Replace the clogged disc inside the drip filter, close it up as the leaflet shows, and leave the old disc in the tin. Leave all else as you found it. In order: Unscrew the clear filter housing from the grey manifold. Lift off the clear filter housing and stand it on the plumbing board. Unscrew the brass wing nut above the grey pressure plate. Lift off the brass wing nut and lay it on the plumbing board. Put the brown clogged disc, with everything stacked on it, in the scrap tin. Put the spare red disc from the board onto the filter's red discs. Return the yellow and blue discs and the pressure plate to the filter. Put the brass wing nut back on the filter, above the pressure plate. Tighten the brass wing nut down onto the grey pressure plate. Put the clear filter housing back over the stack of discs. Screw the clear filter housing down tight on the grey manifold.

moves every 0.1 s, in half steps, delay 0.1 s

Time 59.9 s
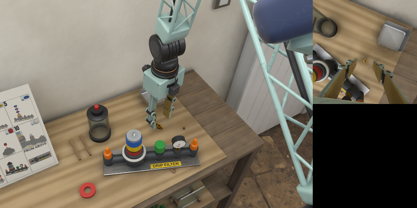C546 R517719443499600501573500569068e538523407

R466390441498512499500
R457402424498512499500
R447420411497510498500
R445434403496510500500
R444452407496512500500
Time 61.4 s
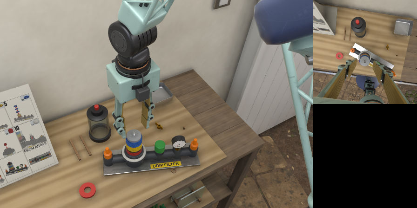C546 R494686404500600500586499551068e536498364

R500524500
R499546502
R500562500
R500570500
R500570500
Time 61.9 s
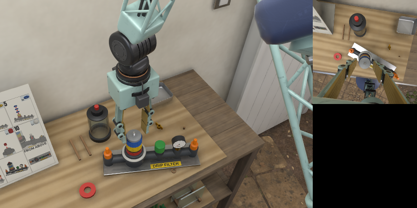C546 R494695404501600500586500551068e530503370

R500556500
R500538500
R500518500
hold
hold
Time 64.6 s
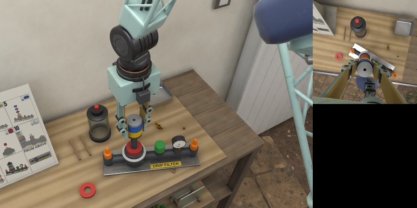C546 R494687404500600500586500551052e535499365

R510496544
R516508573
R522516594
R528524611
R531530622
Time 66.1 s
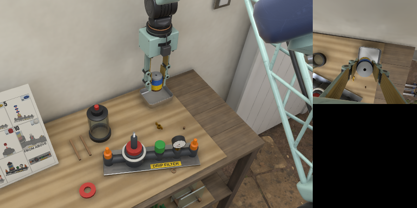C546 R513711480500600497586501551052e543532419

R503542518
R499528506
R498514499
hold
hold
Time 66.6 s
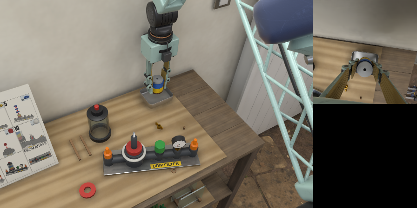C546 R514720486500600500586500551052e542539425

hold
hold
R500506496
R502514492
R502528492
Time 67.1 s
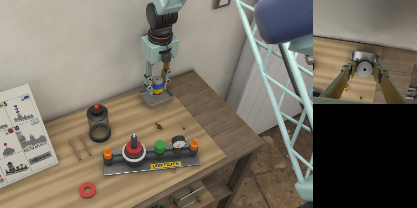C546 R514721485500600500586500551052e542539425

R500540496
R498540499
R500530500
R501512498
R501504498
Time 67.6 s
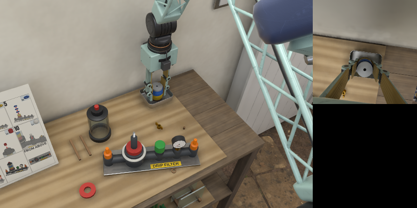C546 R515730484500600500586500551052e540545428

hold
hold
R500502500500500500512
hold
hold
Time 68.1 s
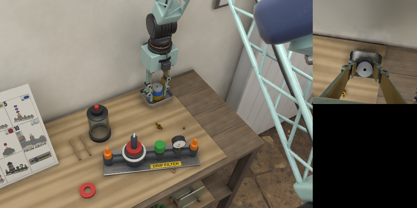C546 R515730484500600500586500551052e540545428

hold
R500498500
R500484500
R500466500
R500440500
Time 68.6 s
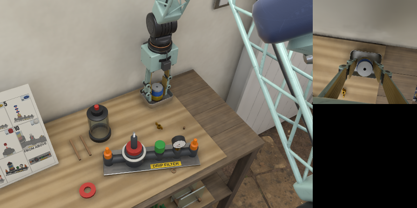C546 R515728484500600500586500551065e541544428

R500420500500500500504
R498414496
R493416489
R478424463
R465426431
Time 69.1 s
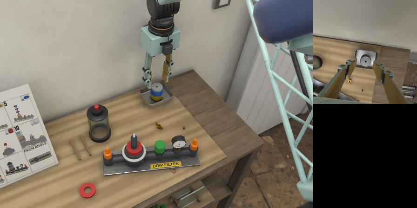C546 R514707482500600501586500551068e544530418

R452434407
R444446393
R439458385
R438468380496500500500
R437476377
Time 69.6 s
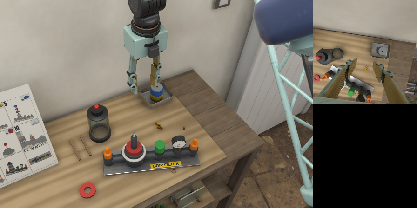C546 R499692455500600503586499551068e540514396

R437482377
R436488379
R436496379
R435502376
R435508376
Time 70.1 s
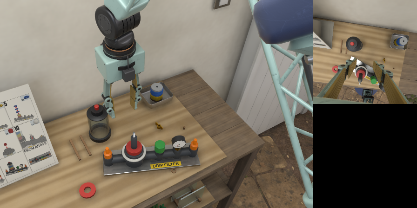C546 R482688422501600502586498551068e530506376

R435518376
R437530377
R439542382
R443554387
R449572400
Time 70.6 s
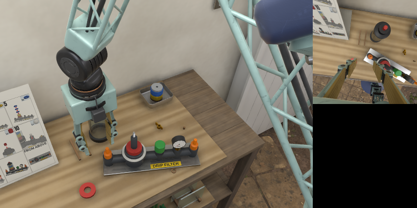C546 R466695390501600502586498551068e515507359

R457588417
R471592444
R485584467
R495564485
R498546496
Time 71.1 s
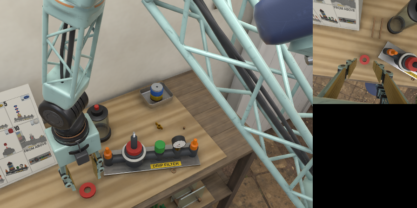C546 R457717374501600501586498551068e495520355

R500522500
hold
hold
hold
R499510502
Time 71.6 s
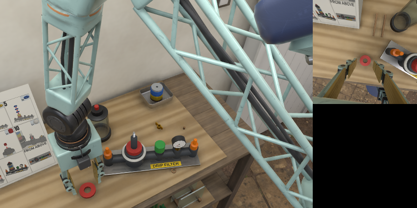C546 R457721374500600500586500551068e491524357

R501518503
R501534503
R502542501
R500540500
R500528500
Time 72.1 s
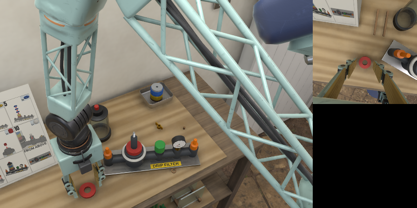C546 R457729374500600500586500551068e487530360

R500512500
hold
hold
R500500500500500500460
R500500500500500500460
R500500500500500500460
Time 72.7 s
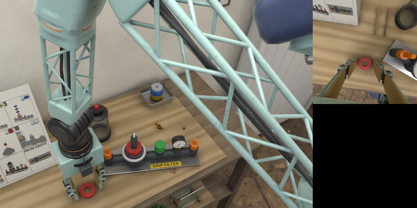C546 R457731374500600500586500551068e485533361

hold
R500500500500500500460
R500500500500500500490
R500500500500500500490
R500500500500500500490
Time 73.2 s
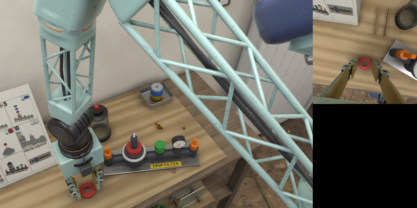C546 R457731374500600500586500551051e485533361

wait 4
R500486500
R500466500
R505436503
R513412510
R530394523
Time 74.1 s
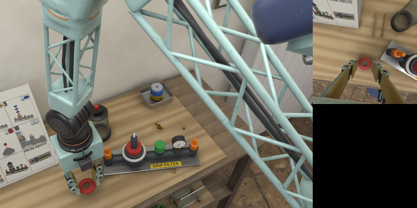C546 R458721375499600501586500551051e489527359

R545388537
R561394549
R572406558
R581420566
R586430570
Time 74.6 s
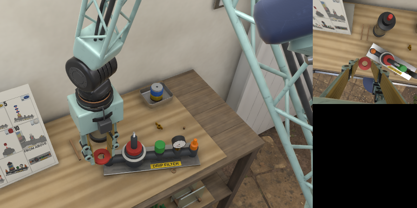C546 R473694387498600500586502551051e516505357

R583448567
R574464562
R560482551
R545494537
R527510521
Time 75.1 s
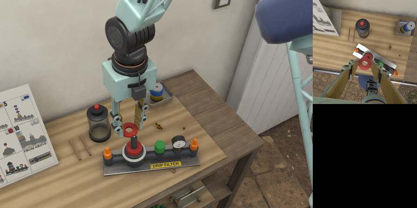C546 R492683402498600499586502551051e537497362

R511520509
hold
R500506500
hold
hold
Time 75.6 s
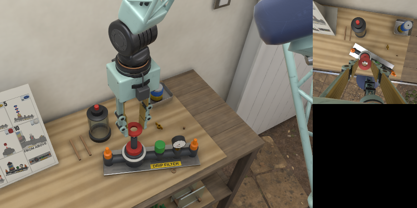C546 R494685404500600500586500551051e536498364

R500508500
R502520501500502500500
R501534503500510500500
R500538500500524500500
R500530500502546501500
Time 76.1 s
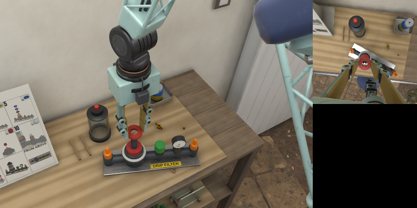C546 R495691404500600500589500546051e534500367

R501518498502564501500
R501512498500574500500
R500512500500576500500
R499510502500574500500
R500508500500572500500
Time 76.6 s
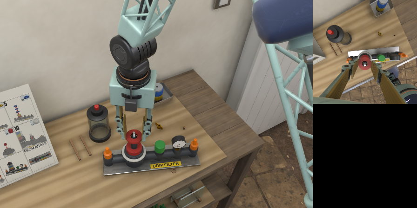C546 R495696404500600500599500484052e530503370

R500516500500574500500
R500524500500574500500
R499538502502574501500
R500548500502572501500
R498546499501558503500
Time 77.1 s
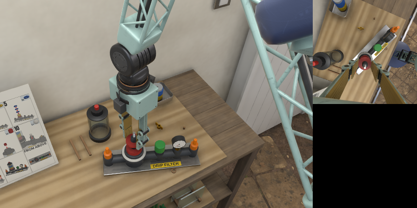C546 R495703404501600500565500424052e526507374

R500532500501540503500
R500516500502522501500
hold
hold
hold
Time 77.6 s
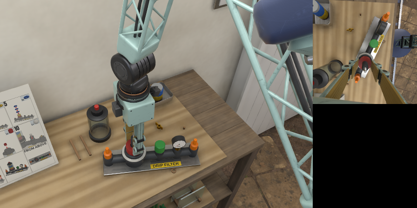C546 R494708404500600500543500410051e522512378

R500500500500500500516
hold
hold
hold
hold
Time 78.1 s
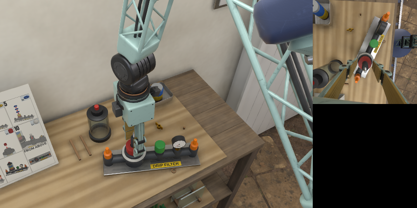C546 R494708404500600500543500410068e522512378

hold
R500494500
R500480500
R500458500
R500436500
R500424500
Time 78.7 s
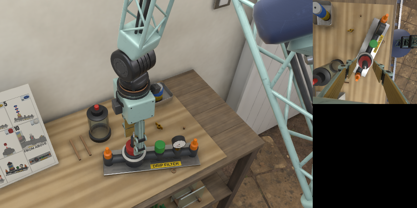C546 R494704404500600500543500410068e525509375

R500424500
R500438504498496499497
R501458510498486499500
R507478530498474499500
R515494556498460499500
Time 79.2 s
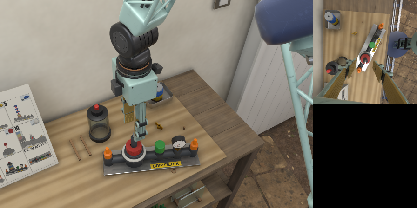C546 R495686405500600500547500412068e536498365

R520506585500450500500
R526516607500444500500
R530520619501442498500
R531524625503440499500
R531528625504438500500
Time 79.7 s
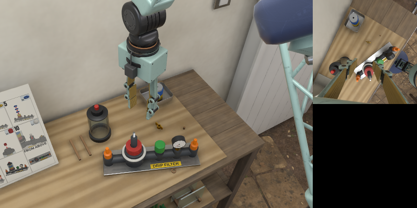C546 R500688428500600498582499443065e540504380

R534532624504436500500
R532536623506436499500
R531538622507438500500
R528542618507440500500
R529546609506442499500
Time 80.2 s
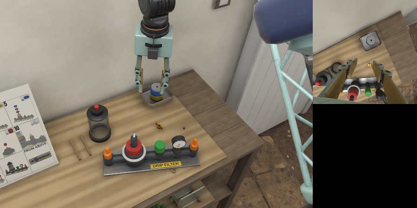C546 R509696461500600498600500499065e543517402

R524548595504444500500
R517548572506448501500
R512544545507460500500
R505538519507476500500
R500526504507490500500
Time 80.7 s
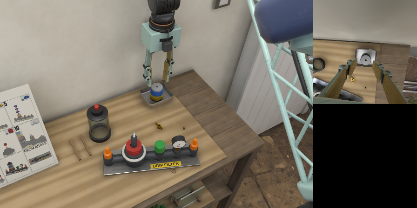C546 R515708484500600497588501547065e545531419

hold
R498502499503500499500
hold
hold
R500514500
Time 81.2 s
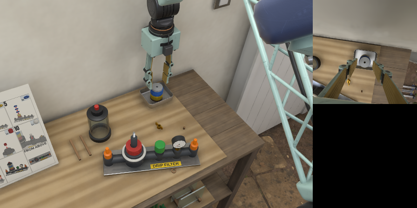C546 R515712484500600500586500551065e544533420

R500530500
R499554502
R498568499
R500562500
R500546500
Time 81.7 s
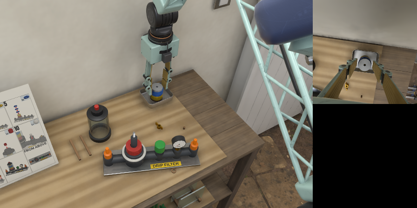C546 R515722484500600499586500551065e542540425

R501522498
hold
hold
R500498500502500501460
R500500500500500500460
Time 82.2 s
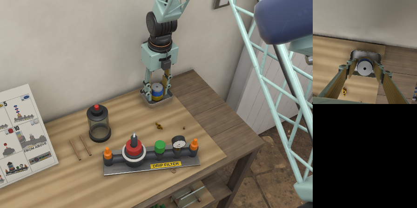C546 R515728484500600500586500551065e541543428

R500500500500500500460
hold
R500500500500500500460
R500500500500500500490
R500500500500500500490
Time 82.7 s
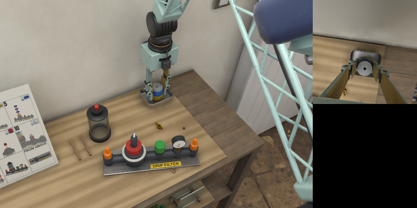C546 R515728484500600500586500551052e541543428

R500500500500500500490
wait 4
R500490500
R500476500
R499454497
R499436494
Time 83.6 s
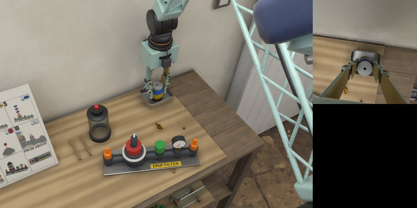C546 R515725484500600500586500551052e541542426

R495426478
R488422458
R482422430
R477424408
R473432392
